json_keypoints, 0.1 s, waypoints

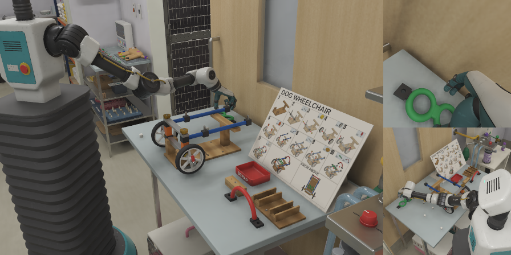R 507 -631 47, 0 0 -100, 75 -66 0, 65, tips 15 7 124, 23 86 126, 6 87 125, -10 40 66, -21 39 60. Base. Camera -1128 -1080 734, 85 33 -42, 34 -94 -5
{"arm": {"points": [507.0, -631.6, 167.5, 475.7, -603.1, 47.4, 538.9, -659.4, 47.5], "thumb": [14.8, 6.9, 124.5], "index": [23.3, 86.3, 125.5], "middle": [6.0, 86.8, 124.9], "ring": [-9.8, 40.1, 66.3], "little": [-21.1, 38.9, 59.6]}, "base": [0.0, 0.0, 0.000]}

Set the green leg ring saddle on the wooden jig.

{"arm": {"points": [508.3, -630.5, 152.8, 476.8, -602.5, 32.8, 539.6, -659.2, 32.9], "index": [23.3, 86.5, 125.5], "middle": [6.0, 86.9, 124.9], "ring": [-9.9, 40.2, 66.3], "little": [-21.8, 39.8, 58.6]}, "base": [0.1, -0.1, 0.000]}
